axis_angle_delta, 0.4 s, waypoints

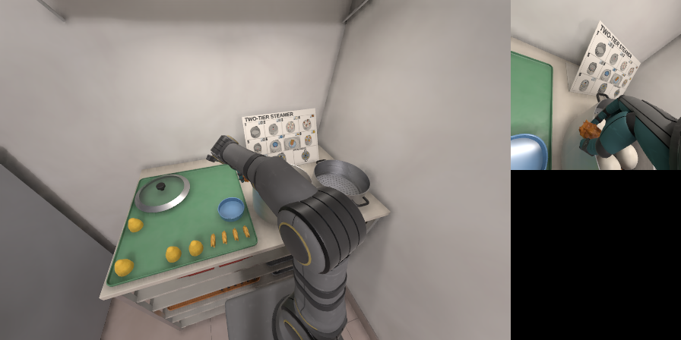R 495 40 173, 0 1 -100, 68 -73 -1, 15, tips 13 19 105, 13 57 106, 6 37 56. Base. Camera 21 136 618, 73 -21 -65, -27 -96 0

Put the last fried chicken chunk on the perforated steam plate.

position: 3.9 -9.4 0.2; rotation: -0.02 -0.01 -1.00 28.1; gripper: 0.0; thumb: 0.1 0.7 -0.2; index: 0.1 -0.7 -0.2; middle: 0.0 0.0 0.0
base: 0.0 0.0 0.0
